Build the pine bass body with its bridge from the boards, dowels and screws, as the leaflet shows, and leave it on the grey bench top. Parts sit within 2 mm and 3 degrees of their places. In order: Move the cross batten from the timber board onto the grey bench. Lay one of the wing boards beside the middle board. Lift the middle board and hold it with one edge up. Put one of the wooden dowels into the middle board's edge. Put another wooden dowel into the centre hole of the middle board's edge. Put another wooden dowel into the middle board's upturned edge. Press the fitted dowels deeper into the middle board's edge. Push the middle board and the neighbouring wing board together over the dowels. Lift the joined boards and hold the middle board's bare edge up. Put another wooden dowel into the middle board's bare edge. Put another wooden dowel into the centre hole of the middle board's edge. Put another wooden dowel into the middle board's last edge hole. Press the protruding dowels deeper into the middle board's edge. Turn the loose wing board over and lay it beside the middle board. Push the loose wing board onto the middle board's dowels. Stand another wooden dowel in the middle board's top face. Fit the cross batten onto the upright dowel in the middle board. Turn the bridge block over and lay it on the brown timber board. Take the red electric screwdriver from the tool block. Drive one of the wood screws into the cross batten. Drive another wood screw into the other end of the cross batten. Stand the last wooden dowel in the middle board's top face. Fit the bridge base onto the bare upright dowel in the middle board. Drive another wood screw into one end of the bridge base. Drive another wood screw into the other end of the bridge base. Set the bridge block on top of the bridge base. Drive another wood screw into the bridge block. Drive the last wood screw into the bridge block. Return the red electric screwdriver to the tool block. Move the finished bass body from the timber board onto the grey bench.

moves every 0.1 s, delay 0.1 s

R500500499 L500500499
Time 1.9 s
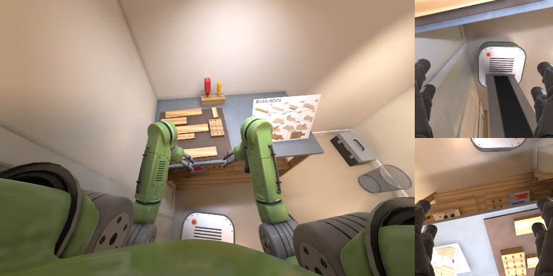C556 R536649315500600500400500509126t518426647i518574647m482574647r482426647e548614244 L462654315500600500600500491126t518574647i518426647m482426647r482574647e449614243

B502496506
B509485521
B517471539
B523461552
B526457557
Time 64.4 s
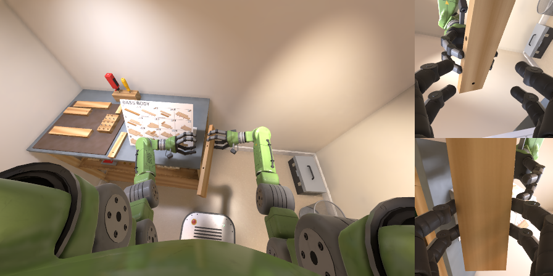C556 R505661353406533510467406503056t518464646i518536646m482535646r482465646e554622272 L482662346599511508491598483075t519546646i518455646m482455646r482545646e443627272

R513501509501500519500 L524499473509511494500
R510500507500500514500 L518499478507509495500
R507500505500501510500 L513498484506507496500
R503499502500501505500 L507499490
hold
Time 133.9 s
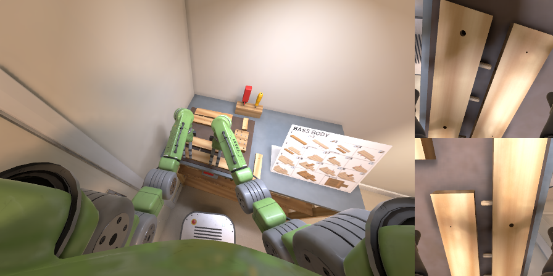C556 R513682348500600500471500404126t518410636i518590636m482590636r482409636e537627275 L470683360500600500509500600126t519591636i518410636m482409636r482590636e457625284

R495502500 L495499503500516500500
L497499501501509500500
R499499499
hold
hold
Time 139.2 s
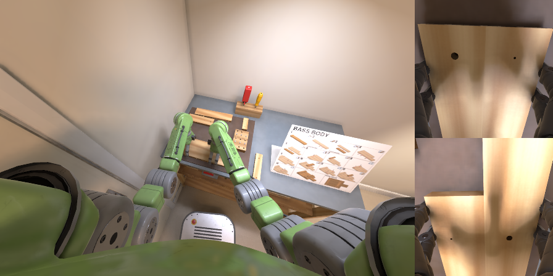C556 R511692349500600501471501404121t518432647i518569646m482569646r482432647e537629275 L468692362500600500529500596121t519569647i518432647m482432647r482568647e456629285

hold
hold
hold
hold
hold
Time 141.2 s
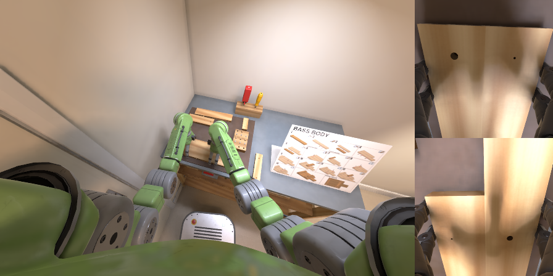C556 R511692348500600501471501404125t518431647i518572645m482572646r482431647e537630275 L468692362500600500529500596125t519571646i518429647m482429646r482570647e456629285

Rt500498501i500501501m500501501r500498501 Lt500502501i500499501m500499501r500502501
Rt500493498i500506499m500506499r500494498 Lt500507498i500494498m500494498r500506498
Rt500492497i500506498m500506498r500492496 L500500499t500507497i500493497m500494497r500507497
Rr500491495 Li500493496m500494497r500507496
Rt500498499i500501499m500501499r500496498 Lt500501499i500497498m500498499r500503498
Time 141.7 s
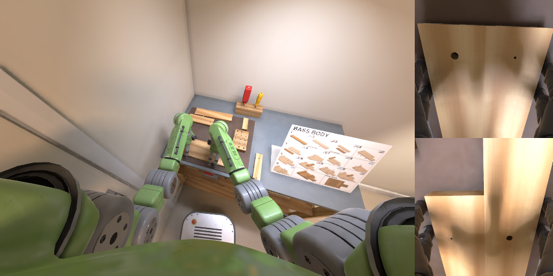C556 R511692348500600501471501404126t518423645i518578645m482578645r482423645e537629275 L468692361500600500529500596126t519578645i518423645m482423645r482577645e456629285

Ri500499500r500501500 Li500501500r500499500
Rm500499500 Lm500501501r500499501
Rt500501500r500502501
hold
R501498499 L501498499
R501496499 L500496499
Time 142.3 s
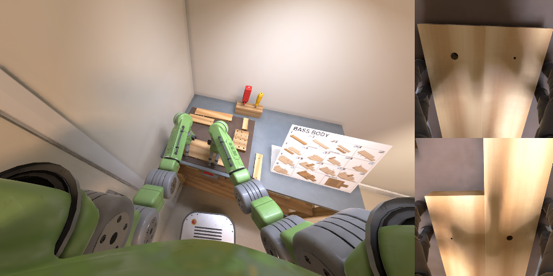C556 R511692348500600501471501404126t518423644i518577644m482577644r482422644e537629275 L468692361500600500529500596126t519578644i518422644m482422645r482578645e456629285

R500493499499500500500 L500492499
R500487499 L500485499
R500481499 L500480499
R501477499 L501477499
R502477498500500500500 L500478499
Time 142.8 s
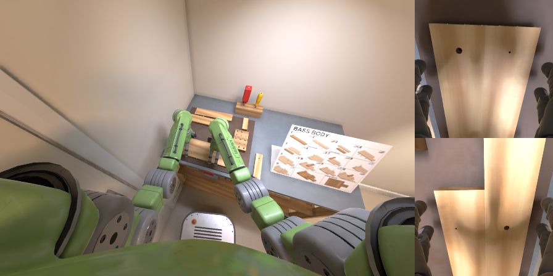C556 R511686348500600500471500404126t518423644i518577644m482577644r482423644e537628275 L468686361500600500529500596126t519578644i518423644m482422645r482578645e456627285

R505483495500501500500 L500487499
R510489491500502500500 L503494498
R515490488500503500500 L510492496
R518488486500504500500 L519487494
R518486485499504500500 L530488490
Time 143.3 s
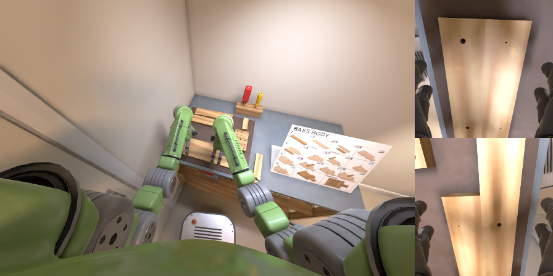C556 R516678345500600501467501405126t518423644i518577644m482577644r482423644e539627272 L471679361500600500529500596126t519578644i518423644m482422645r482578645e457625285

R519486485499504500500 L539493486
R519487485500503500500 L543497485
R518487486500503500500 L542499486
R516488487499503499500 L538503487
R513490489499503499500 L531505490
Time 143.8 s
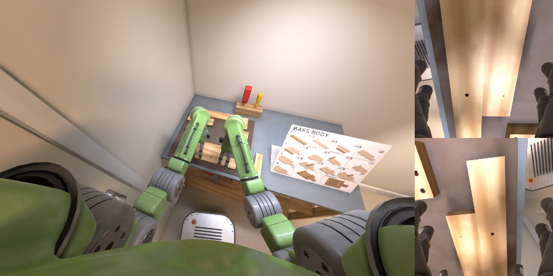C556 R525671338500600501461501408126t518423644i518577644m482577644r482423644e543626264 L491677354500600500529500596126t519578644i518423644m482422645r482578645e463624283

R509493491499503500500 L522507492
R507495494 L514507494
R503497496 L507504497
L502501499
hold
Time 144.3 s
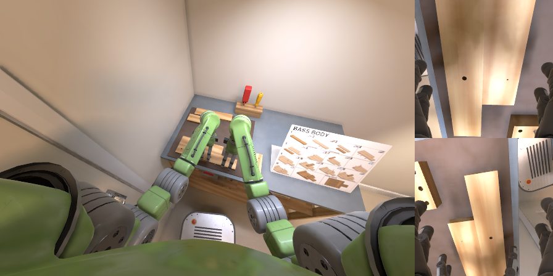C556 R529668334500600500458500409126t518423644i518577644m482577644r482423644e544625261 L500680352500600500529500596126t519578644i518423644m482422645r482578645e466624282

hold
Rt500503502i500498501m500498501r500502501 L499504498
Rt500509502i500492502m500493502r500508502 L498510498500501500500
Rt500511502i500490502m500490502r500510502 L498515498
Rt500509500i500490501m500490501r500510501 L499516499
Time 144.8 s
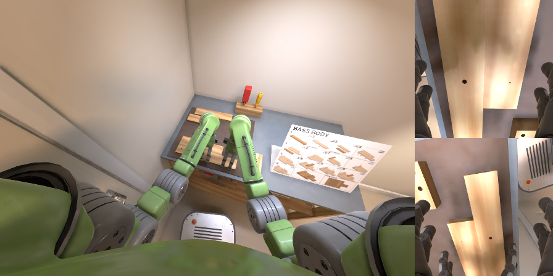C556 R529668334500600500458500409126t518429646i518573646m482573646r482427646e544625261 L500683351500600500530500595126t519578644i518423644m482422645r482578645e466625282

Rt500506500i500489500m500488500r500512500 L500516499
Rt500508500i500487500m500488500r500512500 L500514499
Rt500507500i500488500m500487500r500512500 L500511499
Rt500506500i500487500m500487500r500512500 L500508499
Rt500506500i500487500m500487500r500512500 L500504499
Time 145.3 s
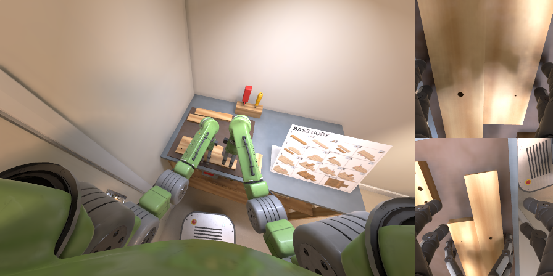C556 R529668334500600500458500409097t518442647i518555646m482555646r482445646e544625261 L500691351500600500530500595126t519578644i518423644m482422645r482578645e466627282

Rt500507500i500487500m500487500r500512500
Rt500508500i500487500m500487500r500512500
Rt500509500i500488500m500488500r500512500
Rt500509500i500488500m500488500r500512500 Lt500498502m500504502r500496502
Rt500510500i500488500m500488500r500512500 Lt500493502i500506502m500510501r500490501
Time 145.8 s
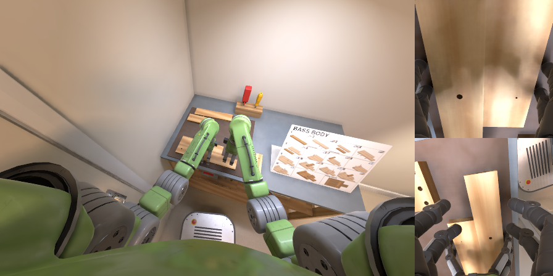C556 R529668334500600500458500409066t518453647i518536646m482536646r482463646e544625261 L500691351500600500530500595126t519578644i518423644m482422645r482578645e466627282

Rt500510500i500488500m500488500r500512500 Lt500488502i500510502m500513501r500487501
Rt500512500i500488500m500488500r500512500 Lt500489501i500509502m500505500r500494500
Rt500512500i500488500m500488500r500512500 Lt500496500i500507501m500499500r500501501
R500499499t500512500i500495500m500495500r500510500 Lt500497502i500510503m500512503r500488503
Rt500512500i500495500m500495500r500505500 Lt500482505i500533505m500537504r500465504
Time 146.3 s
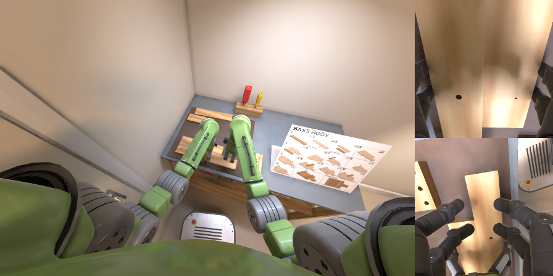C556 R529668334500600500458500409032t518470647i518518647m482518647r482480647e544624261 L500692351500600500530500595124t519569646i518430646m482429646r482571646e466627282

Rt500512500i500497500m500497500r500504500 Lt500465504i500554501m500557499r500445499
Rt500503499i500494498m500494498r500505498 Lt500459503i500560498m500562496r500438496
Rt500511495i500480492m500480492r500520492
Rt500504500i500500501m500500501r500500501
Rt500510497i500490496m500491496r500510496 Li500560498m500562496
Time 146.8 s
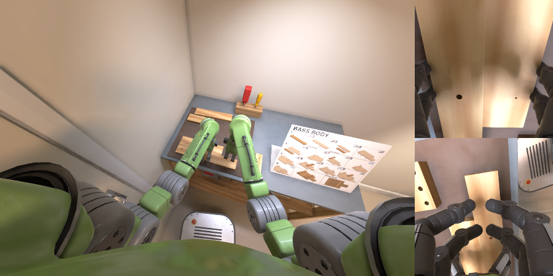C556 R530668334500600500458500409004t518486644i518506643m482507643r482494643e544624261 L500692351500600500530500595120t519568647i518432647m482432646r482568647e466627282

Rt500495503i500510504m500508503r500492503
Rt500499501i500503501m500502501r500498501
R501499500500502500500t500497502i500509503m500507503r500492503 L499495499
R503496502500508501500 L500484499
R506491505500515502500 L500473499500497499500
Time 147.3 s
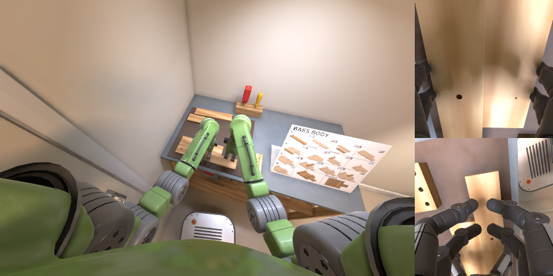C556 R530668335500600499456499410010t518486646i518512646m482512646r482488646e544624261 L500690351500600500530500595120t519568647i518432647m482432646r482568647e466627281

R510487509500523503500 L501468498500488500500
R512486513500527504500 L502469497500480500500
R512485517500529504500 L504476497500477500500
R513486517499529503500 L504482498499476500500
R513487512499529504500 L503486498498476500500
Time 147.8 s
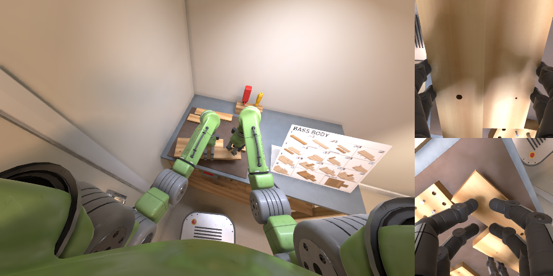C556 R535661342493600500421495439012t518486646i518515646m482514647r482485647e546619266 L501677350501600501501499600120t519568647i518432647m482432646r482568647e466623281

R512489507499529504500 L503486498497476500500
R511491503499529504500 L503487497496476500500
R510492502498529504500 L502488497494477498500
R510495503498529504500e505496503 L502489498491479496500
R509497505497529504500e505499505 L501490499489480494500e499488516
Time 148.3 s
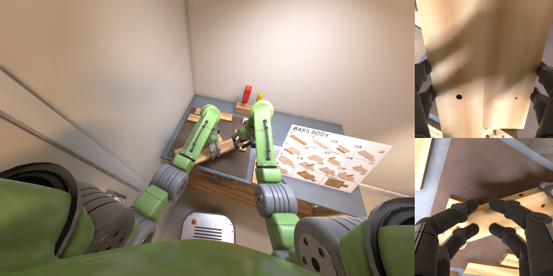C556 R541656346486599502402487489013t518486646i518515646m482514647r482485647e549613269 L503671349504600493458508590120t519568647i518432647m482432646r482568647e467617283

R508498508497529505500e503501505 L500491500488481493500e497489516
R508500509496529505500 L500493499487481491500
R508500510496529505500 L500492499488481490500
R507501509496529505500 L499494498489482489500
R507501509495528504500 L499494497490482488500
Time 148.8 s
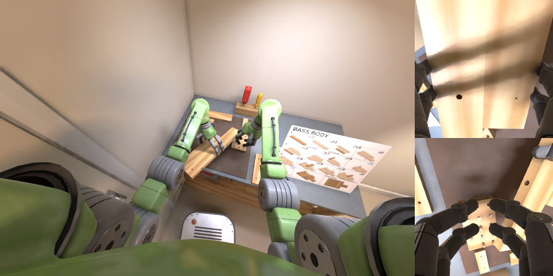C556 R546657350479598504412479543013t518486646i518515646m482514647r482485647e551612272 L504668348525594477432534565120t519568647i518432647m482432646r482568647e464612289

R507503509495528505500 L499494496490481488500
R506505509495528505500 L499495497491481488500
R505507509494528505500 L499496497492482487500
R505509510494528505500 L500496497493482486500
R506511511494528506500 L500497496494481485500
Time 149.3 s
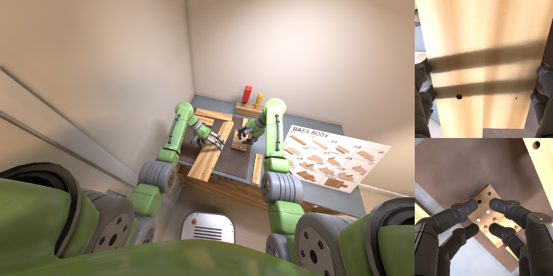C556 R549660357473596506448480583013t518486646i518515646m482514647r482485647e554610276 L505666348555580477426559533120t519568647i518432647m482432646r482568646e458612287

R506513512494528506500 L500497496495482484500
R507515514493528506500 L500498495495484483500
R507518517493528506500 L501498497496488480500
R507520518493527505500 L501499497496492478500t500461503i500558498
R507520517494524505500 L501501496497496479500
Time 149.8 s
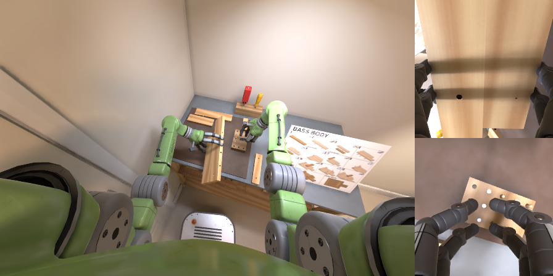C556 R552669365466594509498490600013t518486646i518515646m482514647r482485647e558609283 L506664347582556491445583507120t519569647i518433647m482433646r482568646e452618277

R506516514495519504500 L501501496498498483500
R503508507498511502500
L500498497499500497500
hold
hold
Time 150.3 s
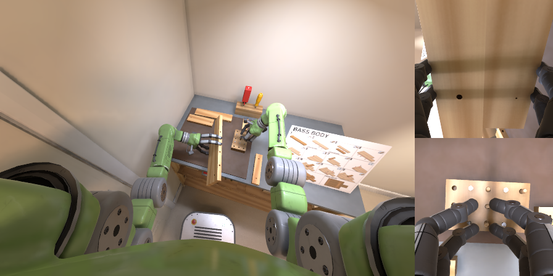C556 R554674370464593511522497598013t518486646i518515646m482514647r482485647e560608288 L507664345592538492462592504120t519569647i518433647m482433646r482568646e450622275

hold
hold
R499500499
R499500499
hold
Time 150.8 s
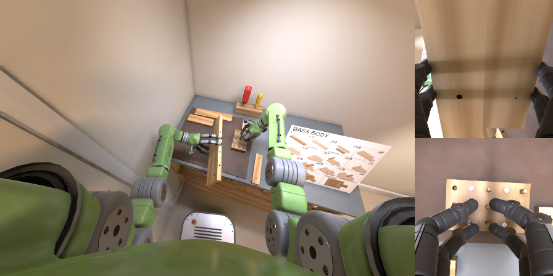C556 R554675370464593511521497598013t518486646i518515646m482514647r482485647e560609288 L507664346592538492462592504120t519569647i518433647m482433646r482568646e450622276

hold
R501503501498504501500 L500499498499500496500
R502507504497508502500 L501500498499500493500
R502505503498506502500 L500500499499500494500
hold
hold
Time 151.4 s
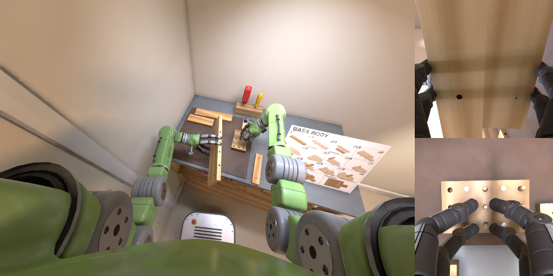C556 R555677371463592511529501596013t518486646i518515646m482514647r482485647e561608290 L507665345594532491468595503120t519569647i518433647m482433646r482568646e450622277

hold
hold
R500499499
L500499498
hold
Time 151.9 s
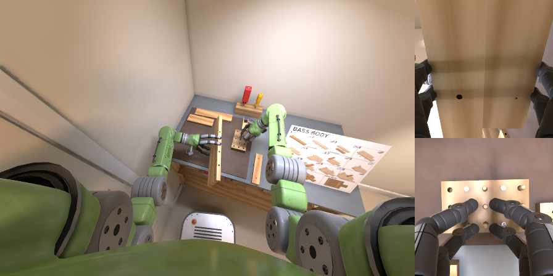C556 R555677372462592511529500596013t518486646i518515646m482514647r482485647e561608290 L507664345595531491469595503120t519569647i518433647m482433646r482568646e450623277

hold
hold
hold
R500503499
R500507499
R500510499
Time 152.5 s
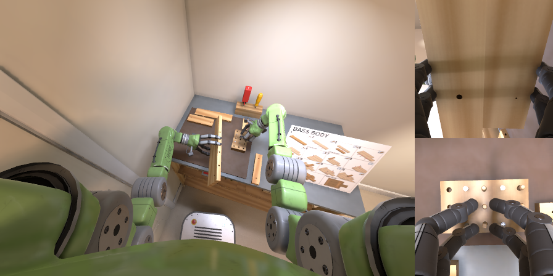C556 R555677372462592511529500596013t518486646i518515646m482514647r482485647e561608290 L507664345595531491469595503120t519569647i518433647m482433646r482568646e450623276

R500512498
R500510498501501500500
R500507498
hold
hold
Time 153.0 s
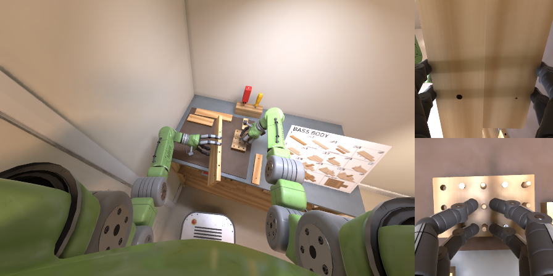C556 R555683372462592512529500596013t518486646i518515646m482514647r482485647e561610290 L507665345595531491469595503120t519569647i518433647m482433646r482568646e450623276

R499500499
Lm500562496r500438496
Rt500502500i500498500m500497500r500503500
Rt500504500i500496500m500495500r500505500
Rt500504500m500495500r500505500
Rt500504500i500496500m500495500r500506500
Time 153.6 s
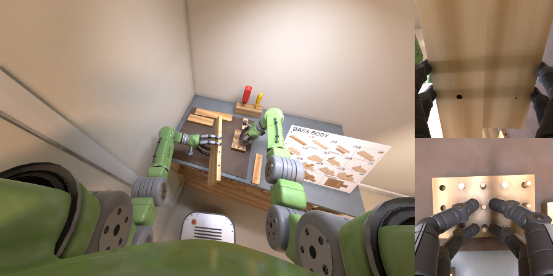C556 R555683372463592512529500596009t518488646i518513646m482512647r482487647e561610290 L507665345595531491469595503120t519569647i518433647m482433646r482568646e450623276

Rt500504501i500496501m500497500r500503500
Rt500504500i500496500m500499499r500501499
Rt500504500i500495500
R500498498t500502499i500497498m500495498r500506498
R500494498t500505497i500492496m500489496r500512496
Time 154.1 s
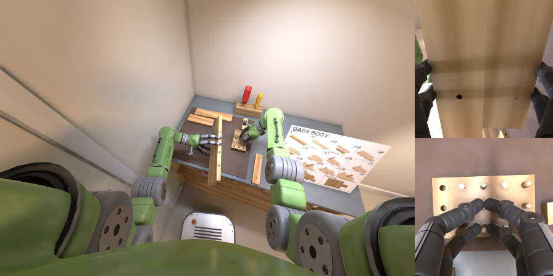C556 R555683372463592512529500596000t518494647i518508647m482511647r482489647e561610290 L507665345595531491469595503120t519569647i518433647m482433646r482568646e450623277

R500489499r500511496
R500485499t500502499i500496499m500493498r500507498
R499483499i500497499
R498480498
R492478495500498502500
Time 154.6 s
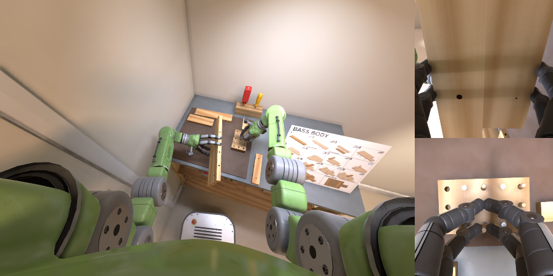C556 R555677372463592512530499596000t518494646i518507646m482510647r482490647e561609289 L507664345595531491469595503120t519569647i518433647m482433646r482568646e450623276

R484476492501496505500r500507497
R476468489501495508500
R470461486501494510500
R467457484502493510500
R466456484502493511500
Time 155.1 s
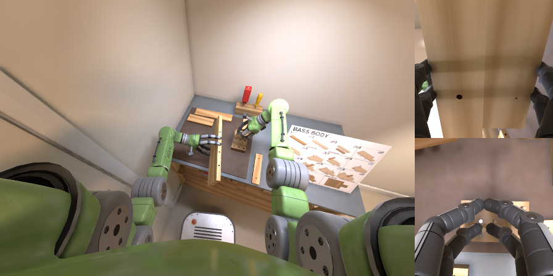C556 R545662367453588511523500597000t518494646i518507646m482510647r482490647e558604284 L507665345595531491469595503120t519569647i518433647m482433646r482568646e450623276

R466456484501493511500e495492493
R466458485501493511500e495498495
R465467489501494509500 Lt500462502i499557498r499437495
R465478493501495507500
R468489497
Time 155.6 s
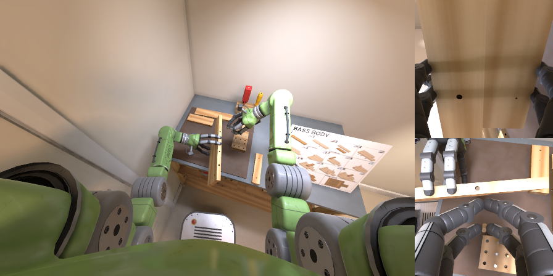C556 R527640360438578508512500599000t518494646i518507646m482510647r482490647e555600279 L507664345595531491469595503120t519569647i518433647m482433646r482568646e450622276

R475497499
R486500500
R495500499500500501500
Lt500463503i499556499m499562496r499438496
hold
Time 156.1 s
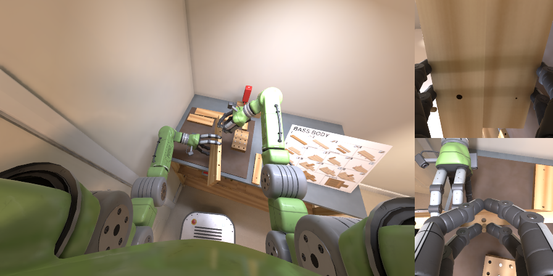C556 R516637360435576506510500600000t518494646i518507646m482510647r482490647e552600279 L507664345595531491469595503120t519568647i518433647m482433646r482568646e450622276

Lt500464503i499555499m499561496r499439496
hold
R500499498
R501499498
Li499554499m499560497r499439497
hold
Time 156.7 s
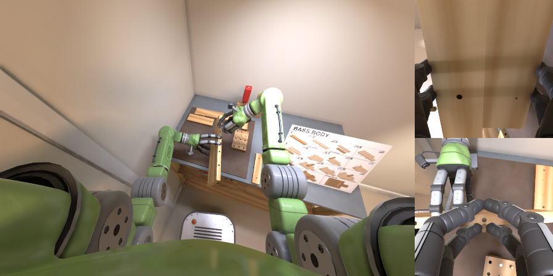C556 R517637360435575506510500600000t518494646i518507646m482510647r482490647e552600279 L507664345595531491469595503120t519569647i518433647m482433646r482568646e450622276

hold
R496499499
R492500499
R493502499
R497503498
R499502498
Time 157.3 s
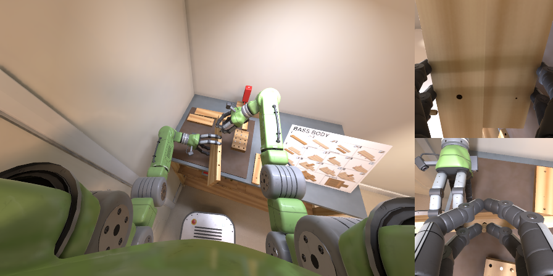C556 R514638360435576506510500600000t518494646i518507646m482510647r482490647e551600279 L507664345595531491469595503120t519569647i518433647m482433646r482568646e450622276

R500500499
R500499499
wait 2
R500500499
R499502499
R499503498
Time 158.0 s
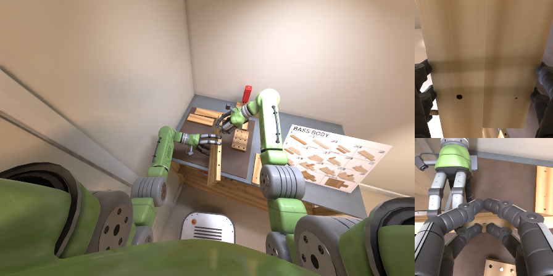C556 R514639360435575506510500600000t518494646i518507646m482510647r482490647e551601279 L507664345595531491469595503120t519569647i518433647m482433646r482568646e450622276

R499504498
R499504499
R499503499
hold
R499501498
